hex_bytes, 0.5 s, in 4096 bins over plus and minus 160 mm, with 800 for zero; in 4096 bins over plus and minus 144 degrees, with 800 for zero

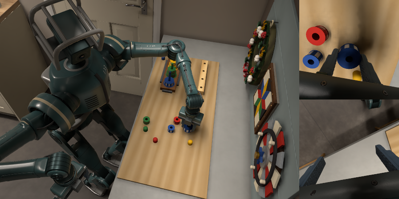R -257 881 300, 0 100 0, 47 0 88, 110. L 203 1071 689, 0 100 1, 90 0 -43, 45. Base. Camera 1121, 0 78 63, 100 0 0

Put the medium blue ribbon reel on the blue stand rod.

800800800800800800000BD74C951C800800800AD9800800800
